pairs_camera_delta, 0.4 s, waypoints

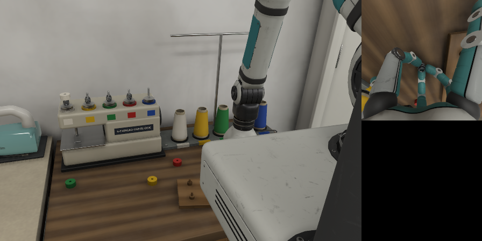R 173 151 894, -3 90 44, -84 22 -49, 13, tips 0 -14 133, 113 -36 129, 9 12 134, -9 11 134, -113 -37 129. Base. Camera 524, 2 -90 -44

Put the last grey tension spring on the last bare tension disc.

position x=+1 y=+0 z=-1 grip=-13 thumb thumb_x=+0 thumb_y=+5 thumb_z=-5 index index_x=-7 index_y=+2 index_z=+5 middle middle_x=-3 middle_y=-4 middle_z=-4 ring ring_x=+3 ring_y=-4 ring_z=-5 little little_x=+7 little_y=+2 little_z=+6 | base forward=+0 left=+0 turn_left=+0.0
